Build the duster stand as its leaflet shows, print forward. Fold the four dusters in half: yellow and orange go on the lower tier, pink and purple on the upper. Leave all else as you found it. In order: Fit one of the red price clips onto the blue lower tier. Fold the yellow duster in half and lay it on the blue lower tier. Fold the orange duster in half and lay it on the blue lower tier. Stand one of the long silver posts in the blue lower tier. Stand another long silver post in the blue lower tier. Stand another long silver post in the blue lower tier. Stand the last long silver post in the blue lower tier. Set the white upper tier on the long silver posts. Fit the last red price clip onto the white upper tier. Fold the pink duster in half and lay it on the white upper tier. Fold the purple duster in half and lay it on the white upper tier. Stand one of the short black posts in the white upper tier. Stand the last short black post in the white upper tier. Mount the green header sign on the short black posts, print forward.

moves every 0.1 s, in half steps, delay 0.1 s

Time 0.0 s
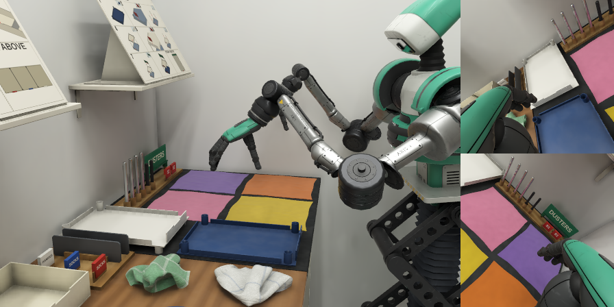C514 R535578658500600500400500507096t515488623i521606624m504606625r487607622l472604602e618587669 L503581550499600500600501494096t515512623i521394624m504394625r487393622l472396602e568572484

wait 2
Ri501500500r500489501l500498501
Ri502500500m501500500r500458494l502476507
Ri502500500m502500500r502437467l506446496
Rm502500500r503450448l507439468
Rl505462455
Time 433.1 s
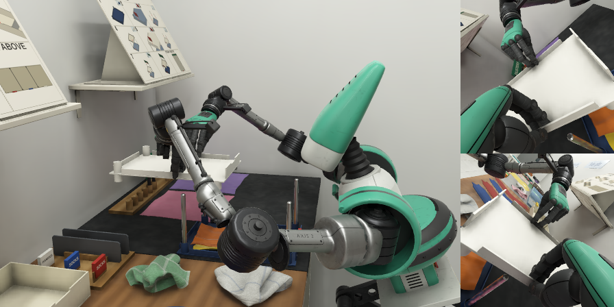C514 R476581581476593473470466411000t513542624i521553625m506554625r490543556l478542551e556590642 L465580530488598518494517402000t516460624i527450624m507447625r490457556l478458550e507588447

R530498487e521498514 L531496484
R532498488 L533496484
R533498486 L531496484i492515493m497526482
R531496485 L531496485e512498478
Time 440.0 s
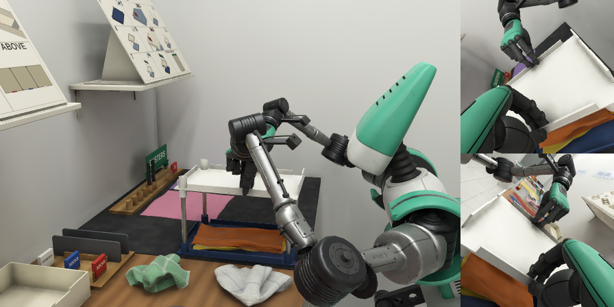C514 R519588568477593472470466411000t514541624i525552625m506554625r490543556l478542551e594594643 L508586517489598516494515401000t515460623i525449624m506447625r490457556l478458550e541594428

hold
R502500501 L500498500502498499500
L500500500
R502502501 L502502499
R502504499 L502504499
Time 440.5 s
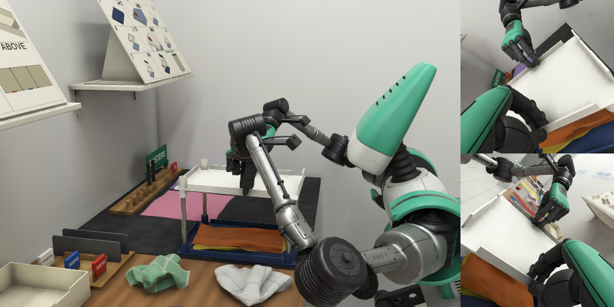C514 R519589568477593472470466411000t514541624i525552625m506554625r490543556l478542551e594594643 L508586517489598517494516401000t515460623i525449624m506447625r490457556l478458550e541594427

R502506499t507537479m499474481 L500504500
R502504501 L500504500
hold
hold
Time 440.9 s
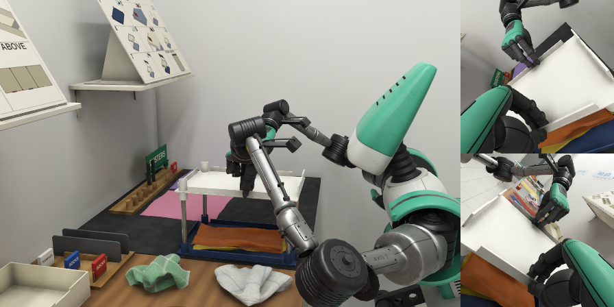C514 R519590568477593472470466411000t515541624i525552625m506554625r490543556l478542551e595595644 L508588517489598517494516401000t515460623i525450624m506447625r490457556l478458550e541595427

R500502500
L500500500
R500504500
R500506500 L501504498
R502510501 L502504499
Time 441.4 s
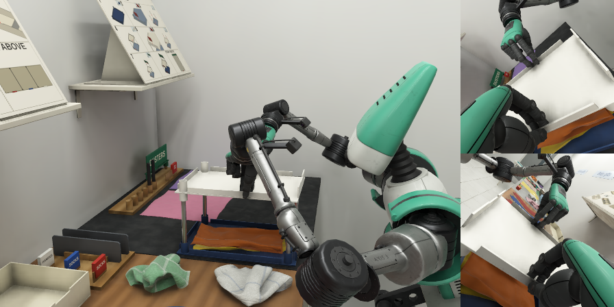C514 R519590568477593472470465411000t515541624i525552625m505554625r490543556l478542551e595595644 L508588517489598517494516402000t515460623i525450624m506447625r490457556l478458550e541595427

R502510501502502501500 L500504500
R500512500 L500502500
hold
hold
hold
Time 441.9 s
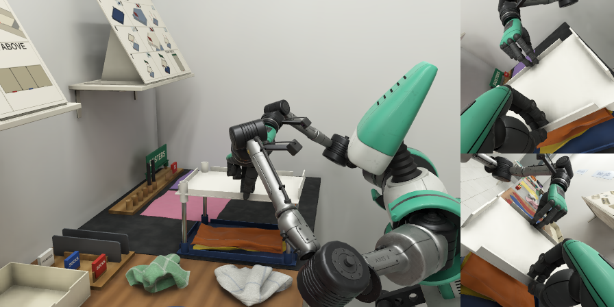C514 R519590568477593472469465411000t515541624i525552625m505554625r490543556l478542551e595595644 L509589517489598517494516402000t515460623i525450624m506447625r490457556l478458550e542595426

R498514499 L498502499
R498516499 L498504499
R500518500 L498506501
R498520501 L498508501
R498522501 L498510501
R498524501t507540476i494482490m499481488 L498512499
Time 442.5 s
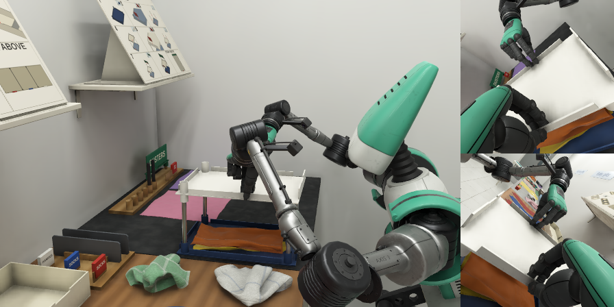C514 R519590568476593471469465412000t514541624i524552625m505554625r490543556l478542551e595595644 L509589517489598517494517402000t515460623i525450624m506447625r490457556l478458550e542596426

Li495511495m497528478
L496512501
R496524499
Li499510496
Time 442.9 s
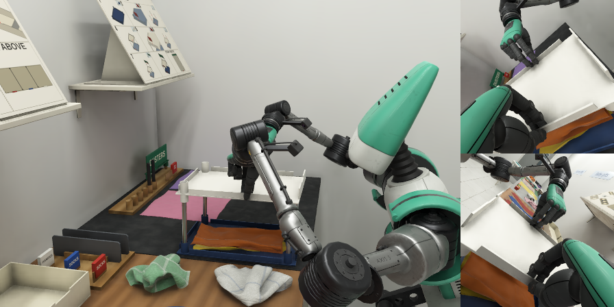C514 R519590568476593471469464412000t515542624i525553625m507555625r490543556l478542551e596595644 L509589516489598518494517402000t514460623i521449624m506447625r490457556l478458550e542596426

hold
L496514501
L496516501
R498526499 L496520501
R496528499 L495524503
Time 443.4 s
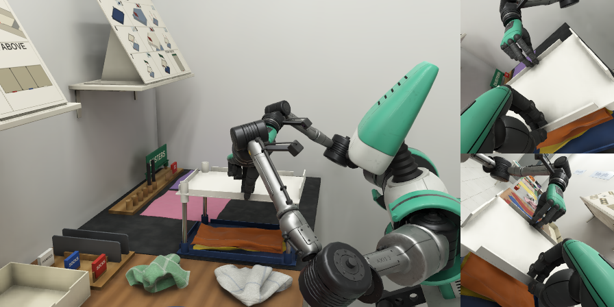C514 R520590568476593471469464412000t515542624i525553625m507555625r490543556l478542551e596596644 L509589516489598518494517402000t515460623i523449624m506447625r490457556l478458550e542596426

L495528503t506462477i496517491m498521488
R496530499 L494530500
hold
hold
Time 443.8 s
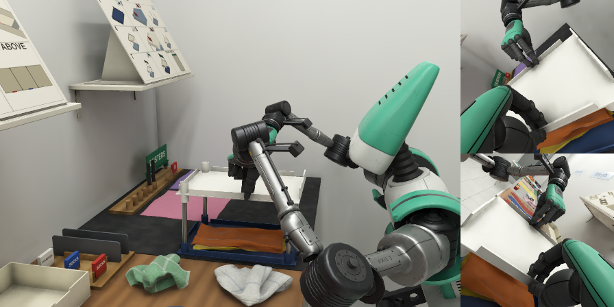C514 R520590568475592471469464412000t515542624i525553625m507555625r490543556l478542551e596596644 L509589516489598519495518402000t514460623i523449624m506446625r490457556l478458550e542596425

L493532502
R496532499 L493534502
R496534499 L493536502
R496536499 L493538502
hold
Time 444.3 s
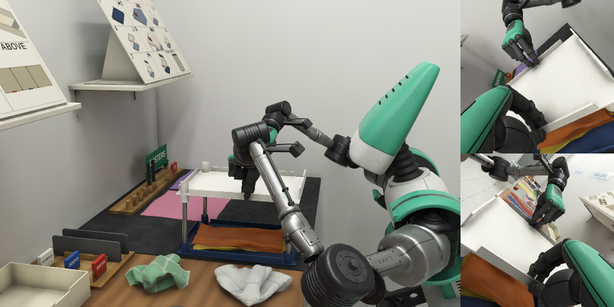C514 R520590568475592470469463412000t515542624i525553625m507555625r490543556l478542551e596596644 L510589516488597519495519402000t514460623i523450624m506446626r490457556l478458550e542596425

hold
L491536502
R494532498 L491534502
R494528498 L493530502
R496524499 L494526500
R496518499 L494520500
R496512499 L496514501
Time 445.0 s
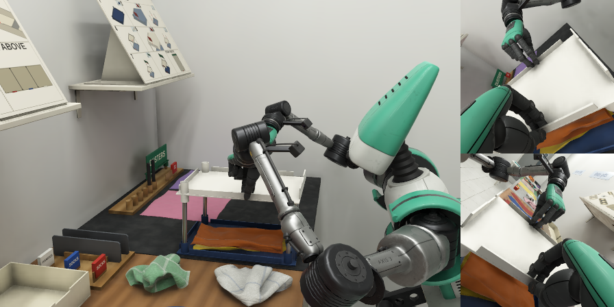C514 R520590568476592471469464412000t515542624i525553625m507555625r490543556l478542551e596596644 L510589516489598519495518402000t514459623i523449624m506446626r490457556l478458550e542596425

R498506499 L496506501
R498500499 L498500501
R500496500 L498496501
R502492499e501488498 L500492500e502486499
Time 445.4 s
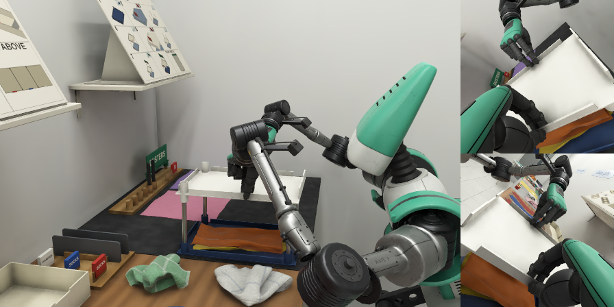C514 R519590568477593472469466411000t515542624i525553625m507555625r490543556l478542551e595596644 L509589516489598517495517402000t514459623i523449624m506446626r490457556l478458550e542596426

R502492499e502490499 Le502488499
R502494499e502496501 L502494499
R500498500e500498500
hold
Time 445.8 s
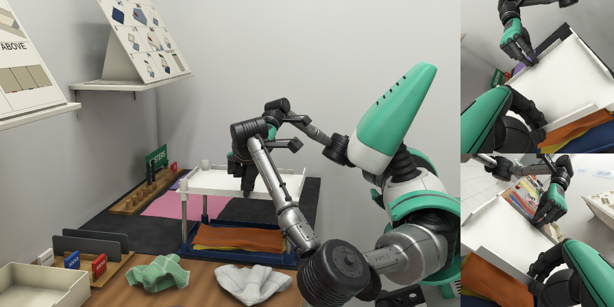C514 R519588568476593472469466411000t515542624i525553625m507555625r490543556l478542551e595594644 L509588516489598517495516402000t514459623i523449624m506446626r490457556l478458550e542594426

hold
hold
hold
L500502500498500499500
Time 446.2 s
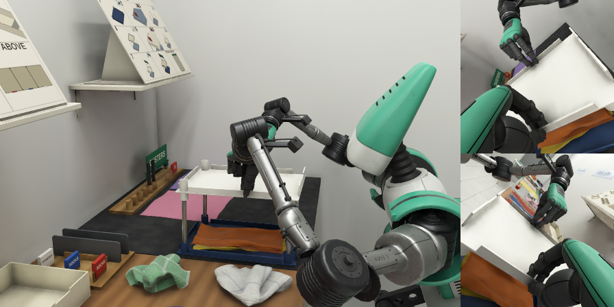C514 R519588568477593472469466411000t515542624i525553625m507555625r490543556l478542551e595594644 L509587516489598517495516402000t514459623i523449624m506446626r490457556l478458550e542594426

R500504500
hold
R502504501 L500500500500500500500
hold
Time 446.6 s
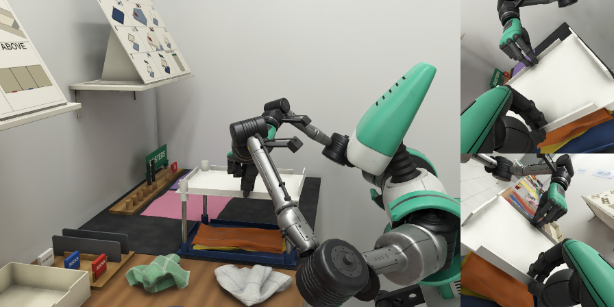C514 R519589568477593472469466411000t515542624i525553625m507555625r490543556l478542551e595594644 L509588516489598516494516401000t514459623i523449624m506446626r490457556l478458550e542594427

hold
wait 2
R500502500 L500502500
R500506500 L500506500
R501508498 L500508500
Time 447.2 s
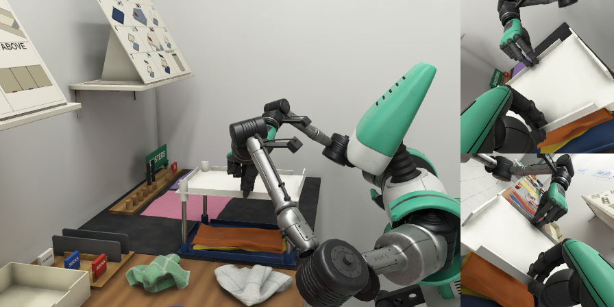C514 R519589568477593472469466411000t515542624i525553625m507555625r490543556l478542551e595594644 L509588517489598516494516401000t514459623i523449624m506446626r490457556l478458550e541594427

R501508498 L502508501
R500508500 L502506501
R500510500 L500508500500500500500
R500512500
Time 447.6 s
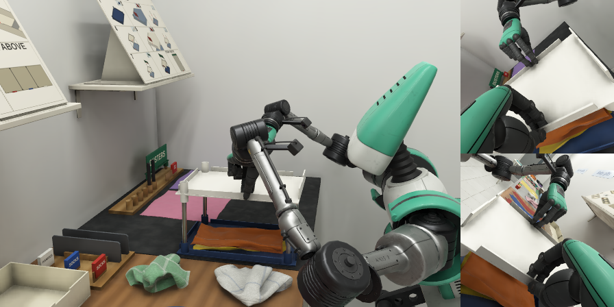C514 R519590568476593472469466411000t515542624i525553625m507555625r490543556l478542551e595595644 L509589516489598517494516401000t514459623i523449624m506446626r490457556l478458550e542595426

hold
hold
R498512499502498499500t502521491i496491496m499489495 Lt503479491i498509496m499512494
Rt500499500i500499500m500499500 Lt501500500i500501500m500501500
Ri501501500m500501500 Lt500501500i500499500m500499500
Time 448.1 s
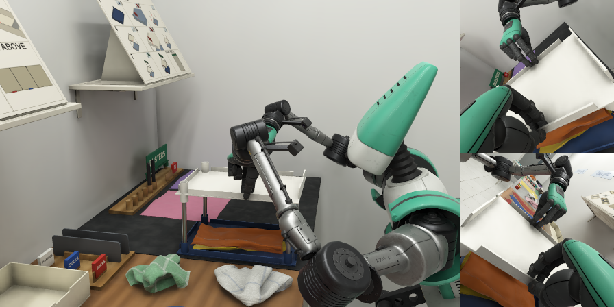C514 R519590568476593472469465411000t515542624i525553625m507555625r490543556l478542551e595595644 L509589516489598517494516402000t514460623i523449624m506446626r490457556l478458550e542595426

Rt500499500i501502500m500501500 Lt500501500i500498500m500499500
R498510499 Lt500499500i500499500
R500508500t500499499i500502500m500501499 L500504500t500499499i500499500
R500506500t500492499i501507500m500506499r500499502l500499501 L500502500t501505500i500492501m500493500r500501501l500501501
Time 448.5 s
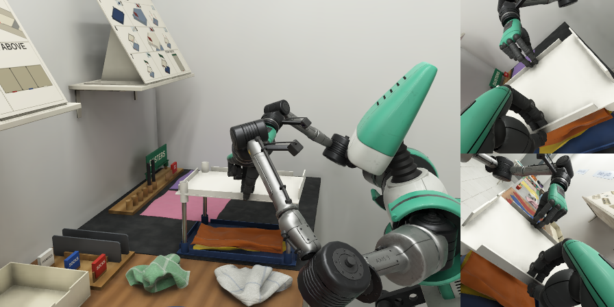C514 R519590568477593472470466411001t515540624i525554624m507557626r490543556l478542551e595595644 L509589516489598517494516402001t513462624i523449624m506445626r490457556l478458550e542595426

R501504498t500491500i501509501m499507499r500498503l500499503 L500500500t501506500i501490501m500492499r500501502l501503503
R501502498t500493501i500510501r500499503l501497505 L500498500t501506500i501489501r500502506l501502505
R501498498500500500500t500496501i498510501m500502500r500498506l501499503 Lt501504501i501489501r500501505l500500504
R500496500t500497500m500501500r500499505l501499504 L502496501t501504500i500494500m500498500l500500503
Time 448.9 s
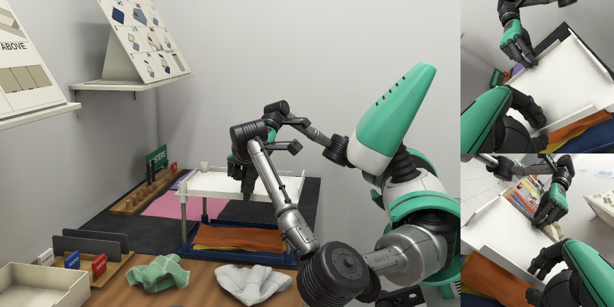C514 R519591568477593472470466411018t515531624i526564625m506564625r490542559l478540554e595595644 L509589516489598516494516401016t514468624i524438625m506437625r490459560l479461554e542595426

R500496500i498500500r500500504l501499504 L502496501i500499500r500500502
Rt500499500i500497500r500500502 Lr500500502l500500502
Rr500500502l500500502 Lr500500502
L501500498r500500502l501500502
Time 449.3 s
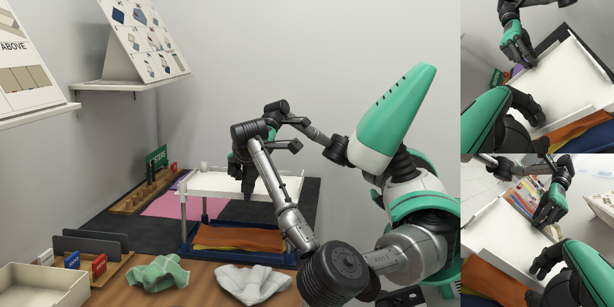C514 R519590568477593472470466411021t515529624i524566625m506565625r490541564l479539558e595595644 L509589517489598516494516401021t515471624i524435625m506436625r490459563l478461557e542595426

Ri500499500r500500501l500500501 Lr500500502l501500502
hold
Lr500501501l500500501
R502498501 Lr500501501
hold
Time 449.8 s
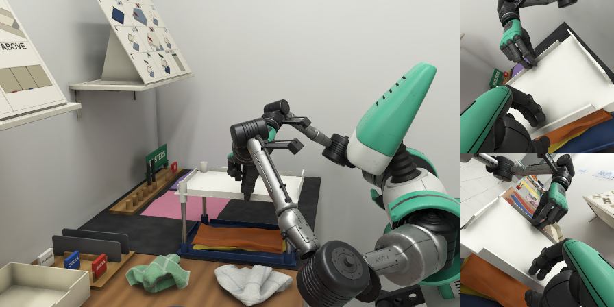C514 R519590568477593472470466411021t515529624i524565625m506565625r490541566l479539560e595595644 L509589516489598516494516401021t515471624i524435625m506436625r490460565l479461559e542595426

L500502500
R500498500
L500500500
hold
R500498500
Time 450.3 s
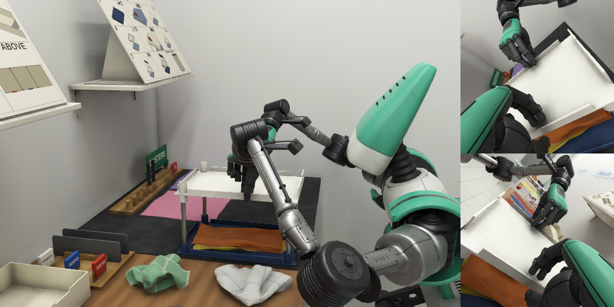C514 R519590568477593472470466411021t515529624i524565625m506565625r490541566l479539560e595595644 L509589516489598516494516401021t515471624i524435625m506436625r490460566l478461559e542595426

R500488500 L500494500
R502476501t500499500i500501500m500501500 L500490500m500499500
R502462501 L502484501
R501458504 L502480501i500499500
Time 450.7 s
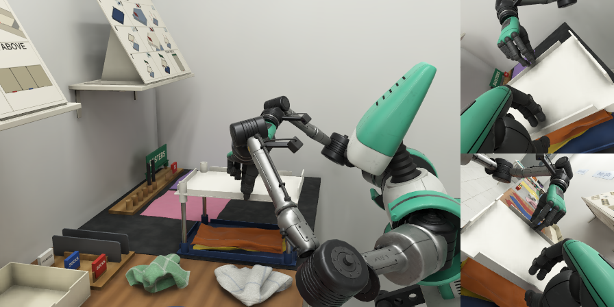C514 R519586568477593472470466411021t515529624i524565625m506565625r490541566l479539560e594594643 L509587516489598516494516401021t515471624i524435625m506435625r490460566l478461559e542595427

R498466516t500499500i500501500 L500474500
R495478534t500499500i500501500m500501500 L501472498t500501500m500499500
R486486567e513496506 L501472498
R479488596t501499500i500501500m500501500e513496506 L499474496t500502500i500499500m500499500
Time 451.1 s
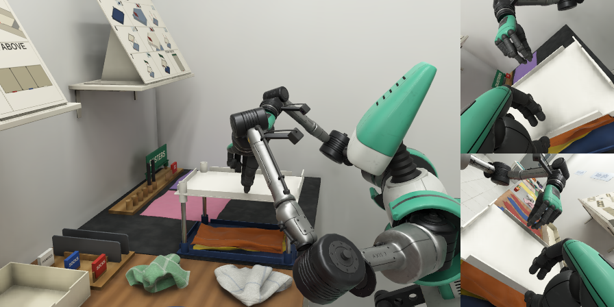C514 R519580573477593472470466411024t514528624i524566625m506566625r490541566l479539560e593592642 L509582516489598516494516401022t515472624i524434625m506434625r490460566l478461559e540593428

R478490600500504500500e509500505 L499478489m500499500
R479496587501508498500t500499500i500501500m500501500e506500502 L496480482t500502500i500498500m500498500
R479498571501518496500t500499500e511494505 L495484472
R482496559501526496500 L497484464t500502500i500498500m500498500e510496486
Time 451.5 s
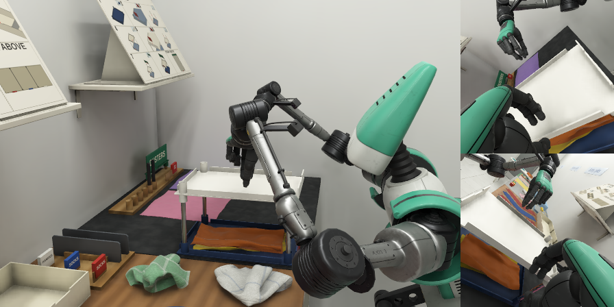C514 R514579592477593473466466412026t515527624i524567625m506567625r490541566l479539560e595591643 L509578514489598517494516401026t515474624i524433625m506432625r490460566l478461559e540591429

R484502554499532496500 L496492460e513500481
R485494550499534496500t500499500i500501500m500501500e517498507 L495484457t500502500i500498500m500499500
R487502548499534496500e515506506 L497494456t500501501m500499500
R483502547499532496500 L495496457t500502501m500498500
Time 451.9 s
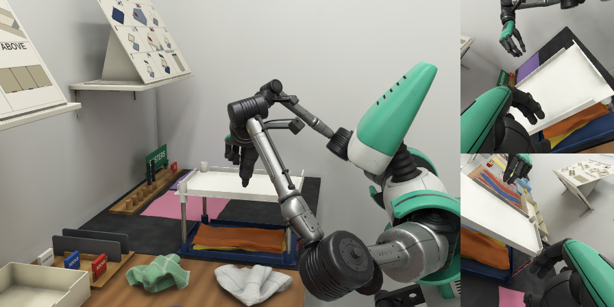C514 R510579604475594478446467423027t515526624i524568625m506568625r490541566l479539560e599590645 L508576505489598517494516401030t515475624i524431625m506431625r490460566l478461559e543590426

R483496547501532496500 L496494460m500499500
R486502544502532494500 L498500462501498498500i500499500m500499500
R485500541499532496500 L495498464501496496500m500499500
R485500540499532496500t500499500 L495500464502496494500t500501500i500498501
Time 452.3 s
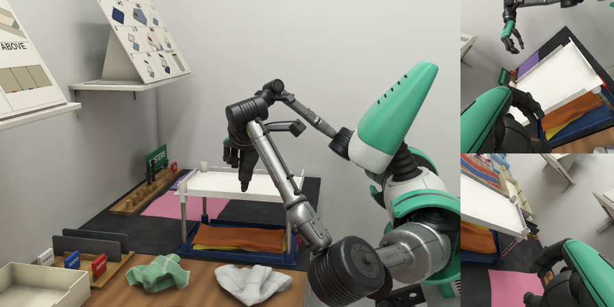C514 R507579613474595484429469437028t515525624i524568625m506568625r490541566l479539560e601590645 L507575497490598517495517401032t515477625i524430625m506429625r490460566l478461559e546591422

R487500540501534496500 L497500464502498494500m500499500
R488502536501534496500 L499498465501496496500t500502500m500498500
R487502532499532496500 L500498463501496496500i500499500m500499500
R488502528499532496500i500501500m500501500 L498500462501496496500m500499500
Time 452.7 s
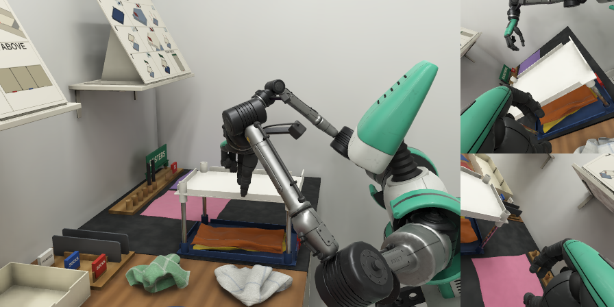C514 R504580622474596489415472456029t515525624i524568625m506568625r490541566l479539560e603589646 L507575489493598518499518402035t515478625i524428626m507428625r490460566l478461559e548592419

R489502526501532496500 L498500462502496494500m500499500
R489504524501532496500t500499500 L498498462t500502500i500499500
R490506520499532496500e502490501 L500498463503498497500m500499500
R493506517499532496500e504488499 L497500464503496497500i500499500m500499500e514500485
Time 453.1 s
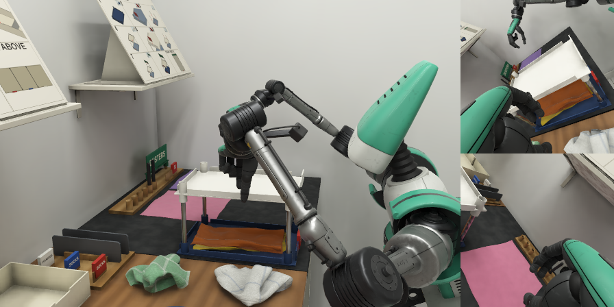C514 R501580627475597495406475476030t515524624i524569625m506569625r490541566l479539560e603588646 L506575482495598519501519402038t514480625i524427626m507427625r490460566l478461559e551592416

R494506513501530496500 L499502467502496494500
R496502507501526496500i500501500 L500496469501498496500i500499500m500499500
R497504503499522498500 L500498475501498496500t501501500
R498504501501518498500 L499500481501498498500
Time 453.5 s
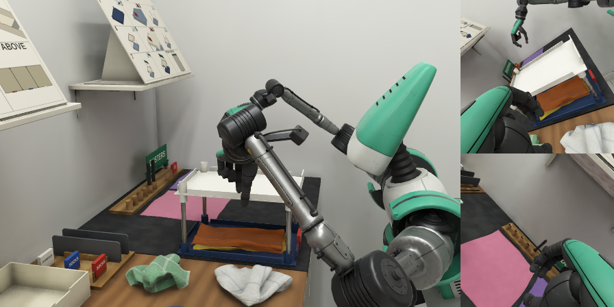C514 R500582630478598499403478496031t515524624i524570625m506569625r490541566l479539560e603586646 L506575475498598521504521402040t514481625i524426626m507426625r490460566l478461559e554593413

R499502502501512498500 L500500485
R500502500501508498500 L501500488500498500500
hold
R500500500500502500500
